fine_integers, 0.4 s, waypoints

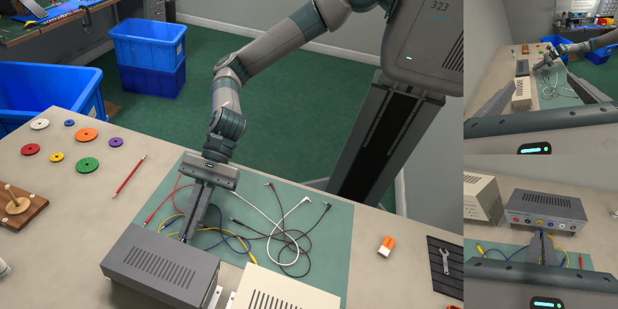R 734 -374 56, 82 10 -56, 11 -99 -1, 6. L 689 47 343, -3 -91 -42, -99 -2 11, 128. Camera 1032 -164 629, -68 -29 -68, -45 89 8
73359,-37375,5588,-27225,-1493,-14413,612,68939,4714,34312,15723,-14334,8836,12800

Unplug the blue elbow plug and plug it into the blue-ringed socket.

73700,-39640,5550,-27223,-1498,-14437,12,68951,4711,34299,15718,-14337,8852,12800
